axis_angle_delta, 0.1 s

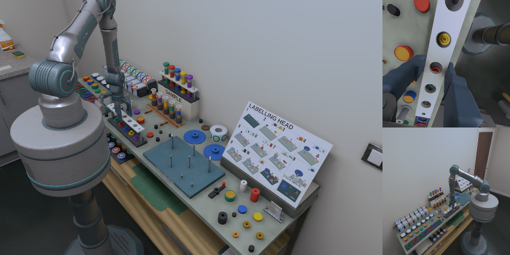R 378 178 963, 0 0 -100, -100 5 0, 43. Base. Camera -286 -1028 1902, 57 56 -60, 71 -70 2

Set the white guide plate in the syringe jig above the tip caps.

position: -0.1 0.0 -1.7; rotation: -1.00 0.08 -0.02 0.2; gripper: 3.3
base: 0.0 0.0 0.0
